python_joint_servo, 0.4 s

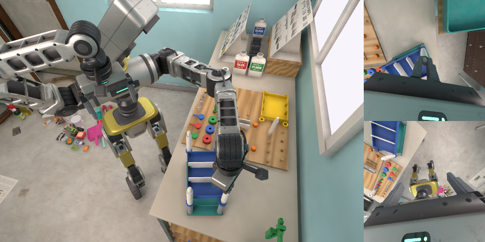R joints 156 26 -106 99 -30 98 -112, 281 -74 499, 0 0 -100, 0 -100 0, 110. L joints 101 13 -89 51 89 -94 57, 605 122 299, 15 4 -99, 34 -94 1, 12. Torso joints 467. Base. Camera 737 -102 929, -54 30 -78, 52 85 -4
right.servo_j([2.722, 0.448, -1.855, 1.723, -0.531, 1.709, -1.948])
right.gripper.move(0.110)
left.servo_j([1.758, 0.235, -1.552, 0.887, 1.549, -1.644, 0.997])
left.gripper.move(0.012)
torso.move(0.467)
base.move(0.000, 0.000, 0.000)

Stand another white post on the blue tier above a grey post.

right.servo_j([2.717, 0.445, -1.857, 1.716, -0.534, 1.710, -1.952])
left.servo_j([1.716, 0.237, -1.558, 0.892, 1.529, -1.609, 1.001])
left.gripper.move(0.000)
